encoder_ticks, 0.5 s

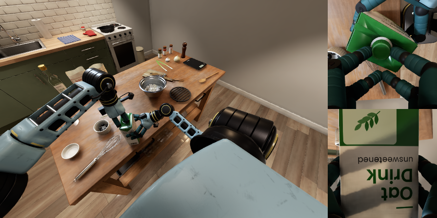R joints -14 17 5 119 73 -67 -151, 436 -135 120, 45 78 -42, -86 50 0, 83, tips 19 -53 131, 19 46 132, -19 45 132, -19 -58 133. L joints 82 -7 -80 69 -101 98 -110, 443 -112 210, 0 0 -100, -100 10 0, 21, tips 18 17 130, 19 -20 131, -19 -6 127, -19 6 127. Torso joints 838. Camera 109 -56 633, 45 -45 -77, -71 -71 0
1884,2241,2105,3398,2876,1284,335,83,19,-53,131,19,46,132,-19,45,132,-19,-58,133,2985,1964,1142,2838,893,3162,794,21,18,17,130,19,-20,131,-19,-6,127,-19,6,127,838

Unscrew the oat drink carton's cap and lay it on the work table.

1883,2242,2104,3399,2874,1284,337,68,18,-41,132,18,29,132,-20,29,131,-19,-51,135,2949,1944,1179,2859,848,3196,1508,6,19,4,125,19,4,122,-19,2,123,-19,-2,123,838
